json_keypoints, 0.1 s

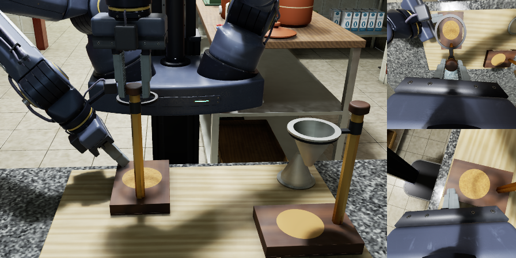R 392 -128 831, -19 55 -82, 94 33 0, 0. L 506 -85 1029, 0 0 -100, 12 99 0, 28. Base. Camera 1166 -36 1271, -90 7 -43, 7 100 1
{"right": {"points": [414.2, -193.4, 929.3, 382.3, -131.2, 831.3, 401.1, -124.5, 831.4]}, "left": {"points": [505.9, -85.9, 1149.1, 509.0, -61.5, 1029.2, 503.3, -109.2, 1029.0]}, "base": [0.0, 0.0, 0.000]}

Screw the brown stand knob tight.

{"right": {"points": [413.1, -193.2, 924.2, 380.9, -131.6, 825.8, 400.0, -124.9, 825.8]}, "left": {"points": [506.2, -85.7, 1148.4, 513.4, -56.4, 1028.5, 499.3, -113.8, 1028.2]}, "base": [0.1, -0.2, 0.000]}
